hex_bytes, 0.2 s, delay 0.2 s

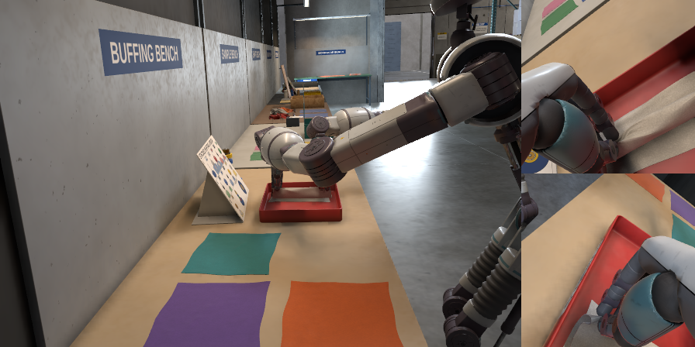R 236 524 1835, 1 100 1, -9 1 -100, 0, tips 21 51 152, 29 67 154, 6 66 153. L 42 522 1857, -1 100 0, -10 0 -99, 0, tips 22 -51 151, 29 -70 154, 6 -68 152. Base. Camera 586, -1 24 97, 100 5 0

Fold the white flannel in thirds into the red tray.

80484B851800800800FFF80080080080080080080080080080884A853800800800FFF800800800800800800800800800800800800
